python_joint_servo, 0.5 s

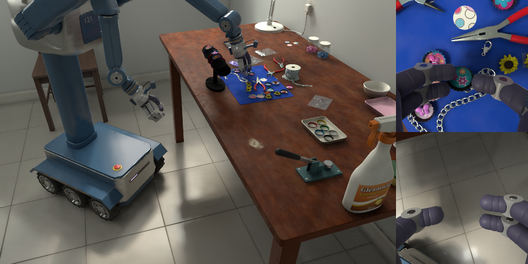R joints 126 -14 121 153 -42 -77, 552 -102 697, 57 33 -75, 50 -87 0, 37, tips 0 -28 130, 12 26 131, -12 26 131. L joints 112 -1 48 -10 -44 110, 774 243 776, 33 12 -94, 22 -97 -5, 19, tips 0 19 130, 12 -14 129, -12 -20 131. Torso joints 572. Camera 1230 -1018 1411, -40 71 -58, 88 48 -2
right.servo_j([2.194, -0.251, 2.110, 2.664, -0.730, -1.346])
right.gripper.move(0.037)
right.move_thumb(0.000, -0.028, 0.130)
right.move_index(0.012, 0.026, 0.131)
right.move_middle(-0.012, 0.026, 0.131)
left.servo_j([1.947, -0.020, 0.842, -0.181, -0.759, 1.918])
left.gripper.move(0.019)
left.move_thumb(0.000, 0.019, 0.130)
left.move_index(0.012, -0.014, 0.129)
left.move_middle(-0.012, -0.020, 0.131)
torso.move(0.572)

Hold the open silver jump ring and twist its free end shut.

left.servo_j([1.908, -0.021, 0.806, -0.184, -0.752, 1.922])
left.gripper.move(0.004)
left.move_thumb(0.000, 0.015, 0.128)
left.move_middle(-0.012, -0.013, 0.128)
